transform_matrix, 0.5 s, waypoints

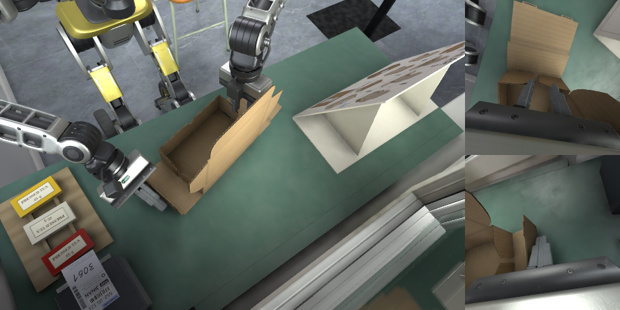R 594 -192 22, 65 32 -69, 24 -95 -21, 0. L 514 90 63, 16 0 -99, 96 25 15, 33. Base. Camera 788 -218 663, -29 32 -90, 58 81 11
right matrix: 0.720 0.238 0.651 0.594 0.026 -0.948 0.318 -0.192 0.693 -0.212 -0.689 0.022; gripper: 0.000
left matrix: -0.246 0.956 0.159 0.514 0.968 0.250 -0.004 0.090 -0.043 0.154 -0.987 0.063; gripper: 0.033
base: 0.000 0.000 0.000

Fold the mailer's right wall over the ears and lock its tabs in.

right matrix: 0.731 0.239 0.639 0.592 -0.005 -0.935 0.355 -0.178 0.683 -0.263 -0.682 0.042; gripper: 0.015
left matrix: -0.246 0.960 0.134 0.515 0.969 0.248 0.000 0.092 -0.034 0.130 -0.991 0.047; gripper: 0.037
base: 0.000 0.000 -0.001
